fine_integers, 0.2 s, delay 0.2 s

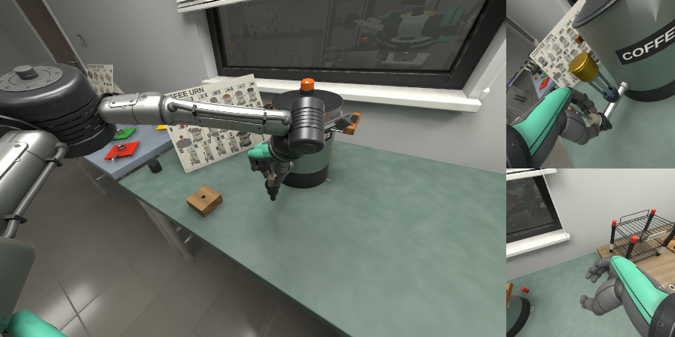R 500 -320 1090, 44 47 -77, 64 -76 -11, 34, tips 15 22 124, 24 71 125, 6 72 125, -10 40 66, -21 39 60. L 541 126 870, 3 5 -100, -68 -73 -6, 22, tips 15 -28 124, 24 -64 125, 6 -65 125, -10 -42 56, -22 -42 51. Base. Head 20 24. Camera 207 31 1183, 71 31 -63, 33 -94 -9
50004,-32016,109004,-25371,-8607,-8553,3420,1517,2243,12415,2378,7147,12496,638,7179,12509,-987,4009,6588,-2148,3867,5974,54089,12562,87045,-28680,11275,-70,2169,1511,-2752,12419,2366,-6385,12511,635,-6457,12522,-995,-4156,5598,-2176,-4175,5084,0,0,0,3480,4256

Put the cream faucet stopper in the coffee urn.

50014,-32020,109002,-25370,-8610,-8555,3418,1529,2221,12417,2405,7135,12483,635,7208,12506,-990,4017,6552,-2126,3861,5973,54059,12608,88890,-28683,11272,-75,1408,1505,-3213,12417,2375,-6059,12510,634,-6024,12531,-995,-4056,6598,-2076,-3875,5984,-7,-6,-3,3470,4261
